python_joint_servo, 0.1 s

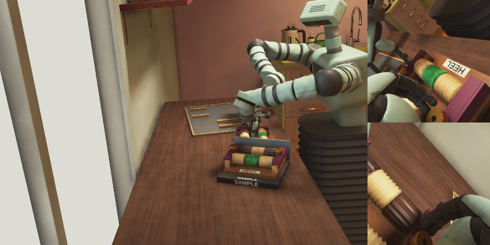R joints 116 15 -93 99 96 -98 147, 432 120 69, 0 0 -100, 100 -5 0, 36, tips 13 15 105, 20 64 106, 6 64 105. L joints 86 86 -86 101 159 -78 -63, 444 285 69, -1 0 -100, 23 97 0, 37, tips 13 -15 104, 20 -64 106, 6 -63 105. Torso joints 211. Base. Camera 610 1730 625, 7 -95 -31, -100 -5 -8
right.servo_j([2.023, 0.261, -1.627, 1.729, 1.679, -1.704, 2.560])
right.gripper.move(0.036)
right.move_thumb(0.013, 0.015, 0.105)
right.move_index(0.020, 0.064, 0.106)
right.move_middle(0.006, 0.064, 0.105)
left.servo_j([1.494, 1.501, -1.493, 1.760, 2.768, -1.356, -1.098])
left.gripper.move(0.037)
left.move_thumb(0.013, -0.015, 0.104)
left.move_index(0.020, -0.064, 0.106)
left.move_middle(0.006, -0.063, 0.105)
torso.move(0.211)
base.move(0.000, 0.000, 0.000)

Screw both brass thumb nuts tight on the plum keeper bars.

right.servo_j([1.873, 0.396, -1.530, 1.836, 1.412, -1.476, 2.019])
right.gripper.move(0.037)
right.move_index(0.020, 0.063, 0.106)
right.move_middle(0.006, 0.063, 0.105)
left.servo_j([1.480, 1.640, -1.514, 1.947, 2.520, -0.960, -0.771])
left.move_thumb(0.013, -0.014, 0.105)
